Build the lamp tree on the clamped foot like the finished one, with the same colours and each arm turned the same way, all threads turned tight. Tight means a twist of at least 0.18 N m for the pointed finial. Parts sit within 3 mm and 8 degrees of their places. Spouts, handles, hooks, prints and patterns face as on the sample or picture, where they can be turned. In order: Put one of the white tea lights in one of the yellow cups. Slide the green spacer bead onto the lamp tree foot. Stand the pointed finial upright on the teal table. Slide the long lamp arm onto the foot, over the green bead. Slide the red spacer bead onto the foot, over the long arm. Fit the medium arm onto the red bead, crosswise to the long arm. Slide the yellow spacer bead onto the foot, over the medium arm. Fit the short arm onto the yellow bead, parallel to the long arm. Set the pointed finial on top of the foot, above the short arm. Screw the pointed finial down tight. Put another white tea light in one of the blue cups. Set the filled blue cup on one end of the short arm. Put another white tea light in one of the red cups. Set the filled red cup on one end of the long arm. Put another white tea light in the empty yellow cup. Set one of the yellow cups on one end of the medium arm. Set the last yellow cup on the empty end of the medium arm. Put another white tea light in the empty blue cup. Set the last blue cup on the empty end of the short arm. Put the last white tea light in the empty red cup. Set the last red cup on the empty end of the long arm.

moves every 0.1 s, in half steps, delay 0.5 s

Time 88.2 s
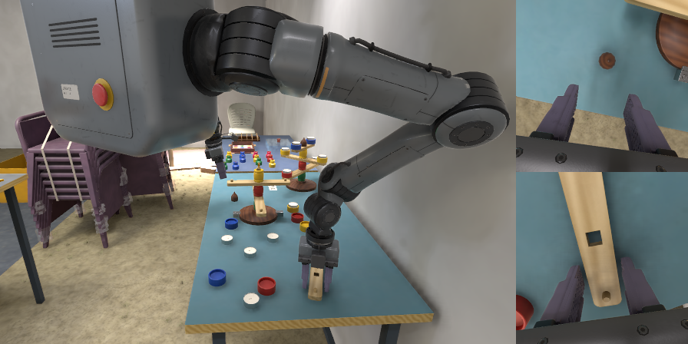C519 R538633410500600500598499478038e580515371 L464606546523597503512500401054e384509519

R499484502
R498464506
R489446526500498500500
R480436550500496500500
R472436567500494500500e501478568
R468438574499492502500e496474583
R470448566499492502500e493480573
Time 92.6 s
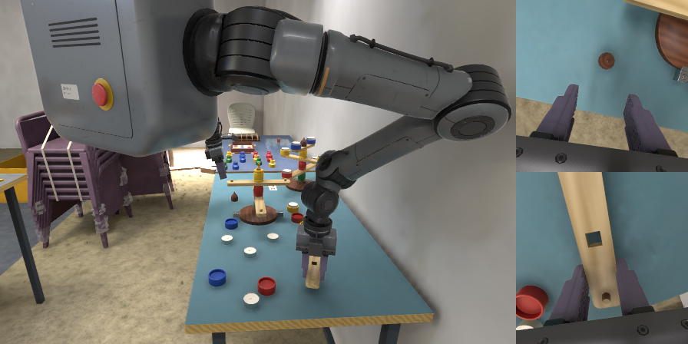C519 R535625414500600500598500478033e581512372 L464606546524597503512500401054e384509519

R467442576500492500500
R467442577500494500500e475464576
R467442577500494500500e468446580
R468442578500492500500e466440573
R467442576502492501500e460442565
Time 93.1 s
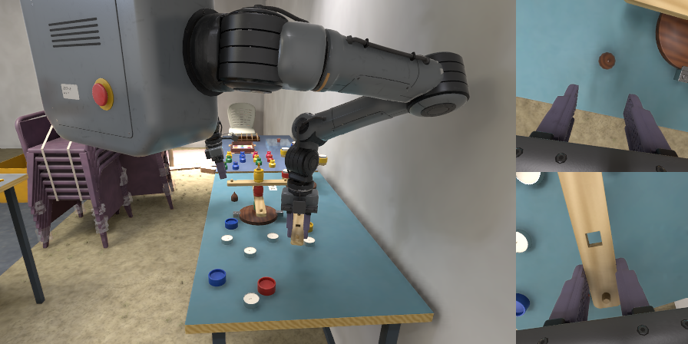C519 R526607435500600500599500486033e579506393 L464606546523597503513500401054e384509519

R467442577502492501500e458438560
R467442577500492500500e452444558
R467442577500492500500e450440551
R468446580500492500500e447446548
R469450582500492500500e445460545
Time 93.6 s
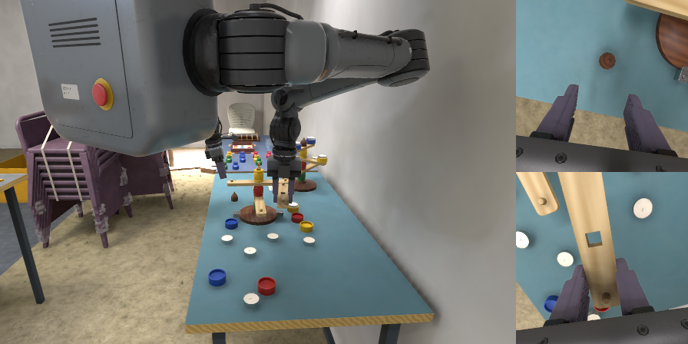C519 R517591456500600500600500492033e571494414 L464606546524597503513500401054e384509519

R468458584502492501500
R470480587502492501500
R473502584500492500500
R481514565
R491518541502498501500
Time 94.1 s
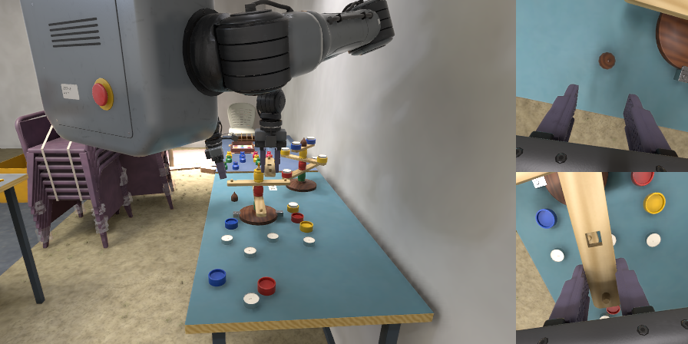C519 R508575478500600500600500500033e557478430 L464606546523597503512500401054e384509519

R498512518502498501500
R503504505
hold
hold
R498514499
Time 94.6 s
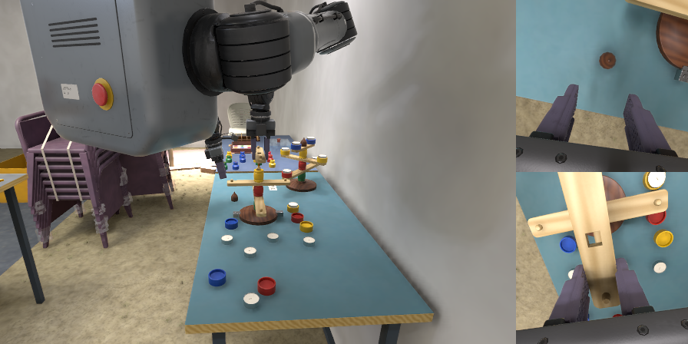C519 R501573499500600500600500506033e541477442 L463606546523597503513500401054e384509519

R499528497
R499530497
R500522500
R500518500
R500518500
